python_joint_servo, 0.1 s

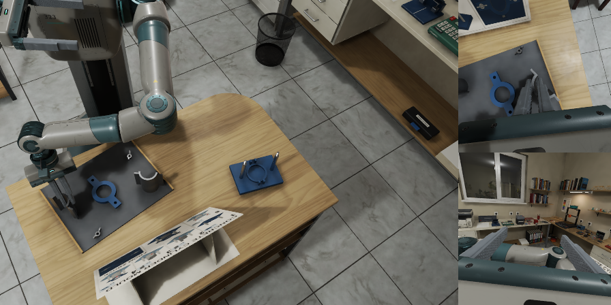R joints 75 13 -21 139 -97 72 36, 367 69 1361, 6 100 -7, 100 -6 -6, 128. L joints 86 6 -93 94 -113 94 109, 628 -51 893, 32 12 -94, 36 -93 0, 12. Torso joints 671. Base. Camera 1174 267 2052, -50 16 -85, 15 98 10
right.servo_j([1.304, 0.230, -0.365, 2.418, -1.702, 1.249, 0.623])
right.gripper.move(0.128)
left.servo_j([1.505, 0.108, -1.617, 1.648, -1.974, 1.640, 1.910])
left.gripper.move(0.012)
torso.move(0.671)
base.move(0.000, 0.000, 0.000)

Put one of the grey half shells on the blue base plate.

right.servo_j([1.305, 0.229, -0.365, 2.420, -1.703, 1.249, 0.626])
left.servo_j([1.568, 0.130, -1.570, 1.681, -1.913, 1.672, 1.850])
left.gripper.move(0.000)
